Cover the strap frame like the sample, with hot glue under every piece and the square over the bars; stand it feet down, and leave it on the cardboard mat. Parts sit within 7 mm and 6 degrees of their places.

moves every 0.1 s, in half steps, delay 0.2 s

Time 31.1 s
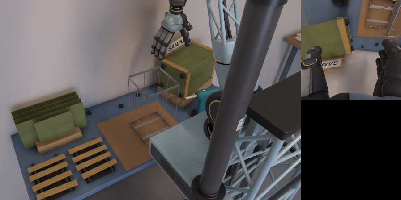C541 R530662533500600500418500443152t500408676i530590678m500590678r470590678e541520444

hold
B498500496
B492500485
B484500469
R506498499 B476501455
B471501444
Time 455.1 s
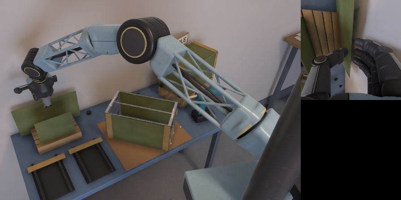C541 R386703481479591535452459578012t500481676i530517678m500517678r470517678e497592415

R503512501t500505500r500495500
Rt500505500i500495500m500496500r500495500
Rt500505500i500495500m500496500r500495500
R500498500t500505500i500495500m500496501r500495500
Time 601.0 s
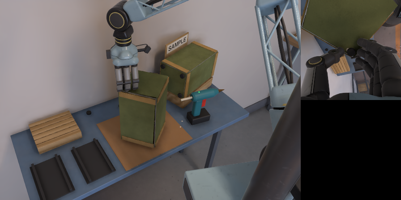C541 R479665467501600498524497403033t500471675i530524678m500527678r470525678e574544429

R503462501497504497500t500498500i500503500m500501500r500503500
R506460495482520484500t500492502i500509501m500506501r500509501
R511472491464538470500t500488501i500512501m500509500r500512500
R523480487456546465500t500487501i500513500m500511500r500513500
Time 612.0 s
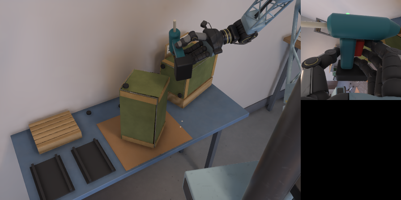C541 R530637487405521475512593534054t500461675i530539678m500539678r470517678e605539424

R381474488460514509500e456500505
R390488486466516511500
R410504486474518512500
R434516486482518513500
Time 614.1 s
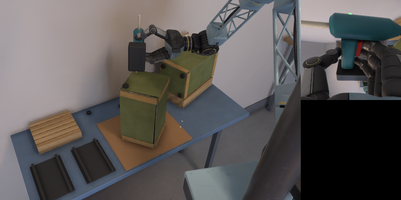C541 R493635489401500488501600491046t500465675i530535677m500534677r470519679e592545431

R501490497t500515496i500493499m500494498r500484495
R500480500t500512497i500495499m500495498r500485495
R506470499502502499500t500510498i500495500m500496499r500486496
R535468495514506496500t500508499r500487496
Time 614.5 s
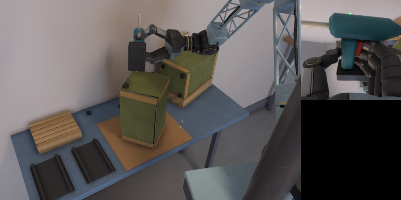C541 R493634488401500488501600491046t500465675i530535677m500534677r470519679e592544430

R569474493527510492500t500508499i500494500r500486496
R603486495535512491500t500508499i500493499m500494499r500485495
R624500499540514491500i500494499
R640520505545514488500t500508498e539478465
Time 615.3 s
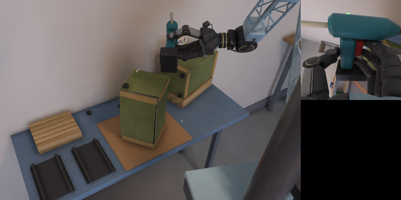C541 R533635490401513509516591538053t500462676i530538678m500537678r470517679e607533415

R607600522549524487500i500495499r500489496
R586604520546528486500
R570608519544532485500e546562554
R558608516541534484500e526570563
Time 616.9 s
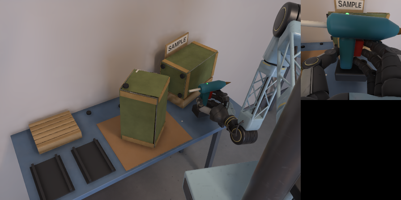C541 R574714501463509592593502537054t500460676i530538678m500537678r470515678e621596459

R499524498t500507499i500496499m500497499r500494498e522530501
R499516498t500502500i500499500m500499500r500498500
R503506501t500500499i500501500m500501500r500501500
Rt500501500
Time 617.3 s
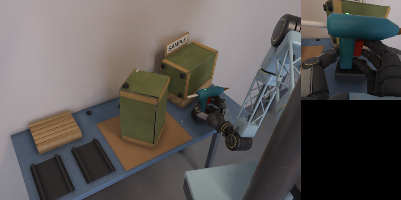C541 R573722501465509593593500535056t500459676i530538678m500538678r470515678e626607461

R500502500t500501500i500501500r500502500
Ri500501500m500501500r500502500
Rt500498500i500504500m500503500r500504500
Rt500494500i500507500m500507500r500509500
R500502500t500490500i500509500m500510500r500515500
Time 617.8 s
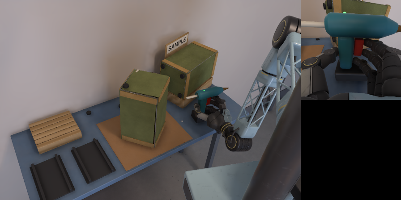C541 R573723501465509593593500536060t500456676i530540678m500540678r470517679e626607461

R502504499m500508500r500517500
R503504497t500496500i500503500m500503500r500516500
R505502491t500500499i500500499m500499500r500513500
R507502481t500502500i500498500m500498500r500511500e520510495
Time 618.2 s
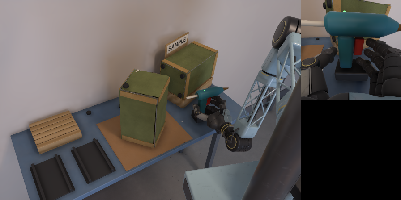C541 R574723501465509593593500536077t500448676i530549678m500549678r470533679e626608461

R514500463t500503500m500498500e551520486
R522498442r500505499e561520484
R526492422i500499500m500499500
R524486426497496499500t500502500i500497500m500497500r500496500
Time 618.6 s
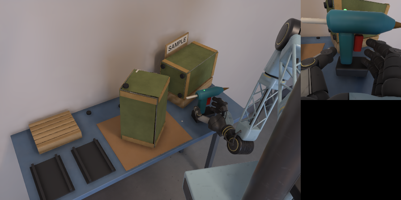C541 R576724495465509593594500535074t500450676i530547678m500547678r470545679e635611459

R515474456489488496500t500505500i500494500m500494500r500492500e526450475
R509464485482482495500t500509500i500491500m500491500r500488500e514400467
R506460495480480494500t500511500i500489500m500489500r500488500e493374466
R505460496477480493500t500512500i500488500m500488500r500490500
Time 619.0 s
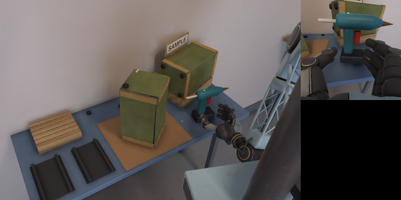C541 R580721483462513591592500539070t500452676i530545678m500545678r470543678e639607456

R505456498480480489500t500511500i500494500m500494500r500495500
R504448500484478490500t500506500i500495500m500495500r500497500
R503444501486476489500t500502500i500499500m500499500r500499500
R501442502486476489500t500504498i500496499m500496499r500497499
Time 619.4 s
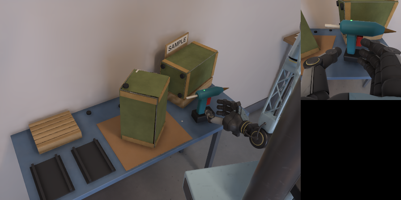C541 R581712481450529582586502551046t500464676i530532678m500533678r470531678e636581448

R501442502489476490500t500502500i500498500m500498500r500499500
R498436505491474489500t500503499m500499500
R495430509493470485500t500505499i500498500m500499500r500498500
R492424510494468483500t500501500i500499500r500500501
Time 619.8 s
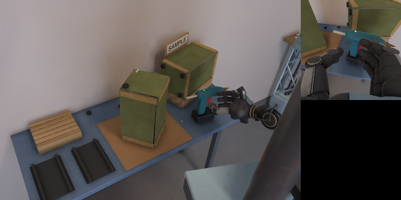C541 R581699481438541567574501567038t500468676i530529678m500530678r470529678e627552431

R490424511494468483500t500499500r500501500
R486418517498466481500t500498501r500501500
R476408524503458477500
R465402529504452474500
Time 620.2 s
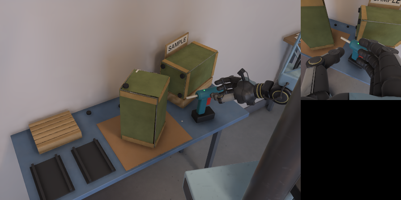C541 R579685483431550552559497581036t500470675i530529678m500529678r470529678e619538419

R454402534504448470500
R440406542509442465500
R426412549511438462500
R412432553513438461500
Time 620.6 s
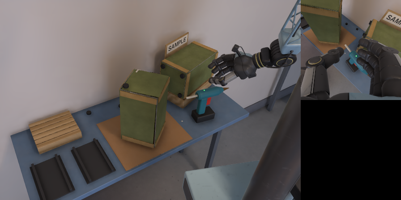C541 R570662489429565526521484596037t500469676i530529678m500529678r470529678e603524402

R406448554514438458500
R400470552514442458500
R394488548513446461500
R393502546514448463500
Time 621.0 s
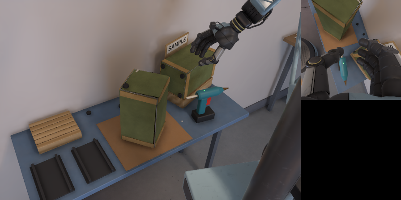C541 R554649499442581506476476594037t500469676i530529678m500529678r470529678e593524402

R393518544513450461500
R388534539513452461500
R383548537512454464500
R381564534510454465500
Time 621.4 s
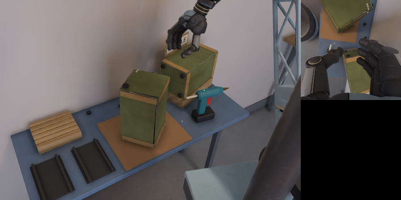C541 R529650510471596496432483571037t500469676i530529678m500529678r470529678e572533414

R381578532510454465500e377578544
R384590526510458469500e379586537
R392596518509462472500
R403604513507464477500
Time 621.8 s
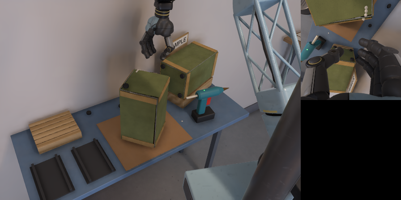C541 R504664517498600498409500542037t500469676i530529678m500529678r470529678e547549425

R408612511505466482500
R411624507502466486500
R418634502499464494500
R429640497496464502500
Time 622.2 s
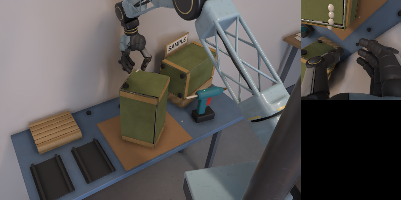C541 R485683520513599503403513520037t500469676i530529678m500529678r470529678e532565430

R448632497495468509500
R465616496492472517500
R483594497491476524500
R497570499493482523500
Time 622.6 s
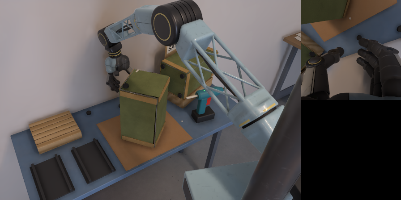C541 R469711520514599504401514495037t500469676i530529678m500529678r470529678e521588437

R504538498496490515500
hold
R502500499
hold
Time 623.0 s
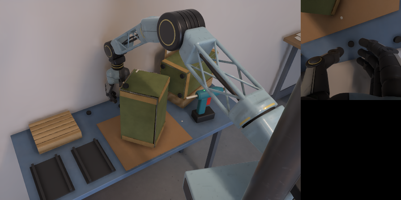C541 R466727520501600500402501481037t500469676i530529678m500529678r470529678e526595443

R504512500
R507542501499502503500
R507566501498502505500
R505566502
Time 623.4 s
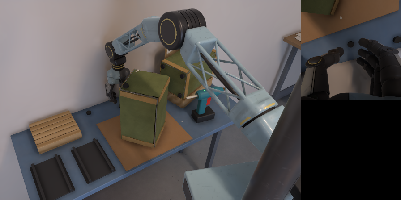C541 R466728520500600500402500481037t500469676i530529678m500529678r470529678e527597445

R503548501t500501500i500499500m500498500r500499500
R499530498t500503499i500498500m500499500
R498516501t500501500i500499500m500500501
R500508500m500500501
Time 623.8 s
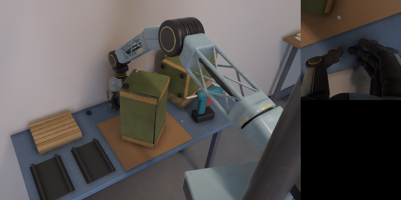C541 R467740520498600499402498482037t500469676i530528678m500529678r470529678e527604447

Rm500499500r500499500
hold
Rt500501500
Rt500502500i500499500m500498500r500498500
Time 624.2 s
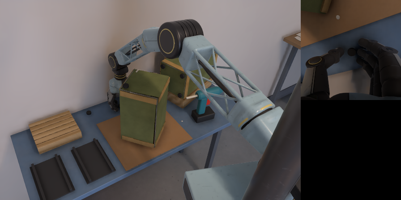C541 R467741520499600500402499482035t500470676i530527678m500528678r470528678e527605447

Rr500499500
Rt500505499i500497499m500497499r500498499
Rt500507498i500496499m500496499r500497499
Rt500507498i500496499r500497499
Rt500506499r500497500
Ri500498500m500498500
Rt500503500i500498500m500498500r500498500
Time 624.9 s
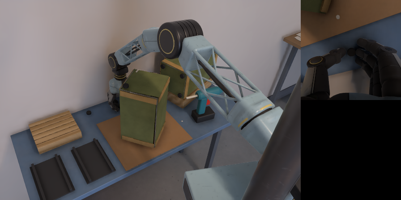C541 R467742520498600500402498482025t500475674i530523677m500523677r470524677e527605447

Rt500503500i500498500m500497500r500498500
Rt500503500i500498500r500498500
Ri500498500r500498500
Rt500503500i500498500m500497500r500498500
Ri500498500r500498500
R502498499t500503500i500498500r500498500
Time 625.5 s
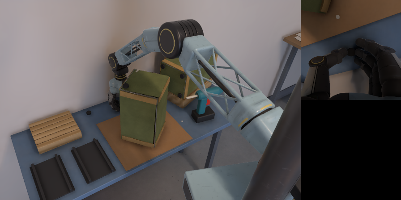C541 R467742520498600500402498482019t500479674i530519677m500521678r470520677e527605447

R502478499t500503499i500498500m500496499r500498500
R500450500
R499424498t500501500m500496499
R498408496t500499501i500501501m500497500r500501501
R496386491
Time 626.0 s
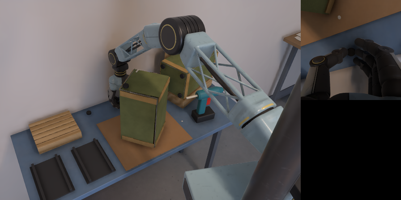C541 R467735520498600500402498482018t500480674i530518677m500521678r470518677e528601447

R495364485t500501500e510410465
R494344476t500503499i500499499r500499499
R492332468t500504499m500497499
R500328465499498498500t500505498r500498499
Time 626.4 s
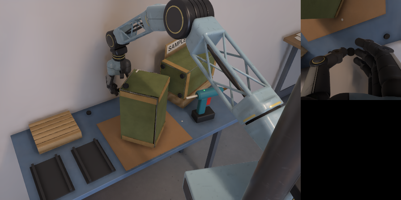C541 R466709518498600500402498482019t500478675i530519678m500520678r470519678e530584441

R514332463499496498500i500499500m500496499
R537348461499494498500t500505498m500496498
R559368460t500504499m500495498
R583406456500498500500t500504499i500498500m500494498r500498500
